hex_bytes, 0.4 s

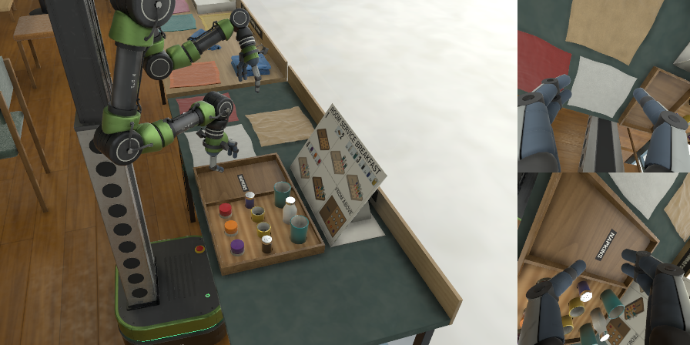R -119 995 1283, 23 92 32, 54 -40 74, 51, tips 0 -35 145, 12 33 146, -12 33 147. L -40 889 1643, 0 100 0, 53 0 -85, 91, tips 0 53 147, 12 -55 148, -12 -55 148. Base. Camera 1135, 0 63 77, 100 1 0

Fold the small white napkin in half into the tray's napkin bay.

9268B088C7B4679B3C9768008008008008008008008008007B28258C08097FB8A457C800770805800863803800863803800800800
